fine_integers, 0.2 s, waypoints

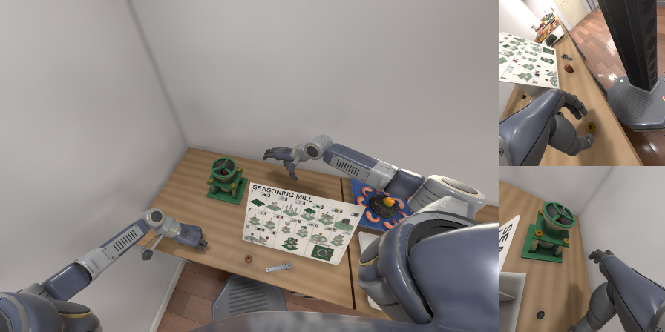R 525 -218 223, -1 -1 -100, 81 59 -1, 96, tips 15 -36 106, 21 129 107, 4 131 108, -13 131 105, -31 125 83. L 317 188 39, 0 0 -100, 35 94 0, 35, tips 15 -22 124, 24 -72 125, 6 -72 125, -10 -40 66, -21 -39 60. Base. Camera 108 -13 816, 61 -10 -79, -17 -99 0
52456,-21807,22288,-14236,-27911,158,9600,1478,-3637,10624,2146,12935,10725,376,13076,10768,-1276,13111,10473,-3081,12531,8282,31720,18839,3881,-5597,-30870,31,3482,1487,-2195,12448,2379,-7191,12549,644,-7162,12537,-987,-4000,6628,-2107,-3865,5994,0,0,0

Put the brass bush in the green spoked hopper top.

52476,-21802,22279,-14237,-27914,173,9600,1457,-3655,10655,2133,12895,10788,381,13079,10761,-1270,13122,10464,-3075,12535,8275,31730,18808,2244,-5598,-30878,19,3488,1503,-2144,12448,2377,-7197,12547,642,-7168,12534,-993,-3996,6614,-2077,-3860,6001,7,1,-1
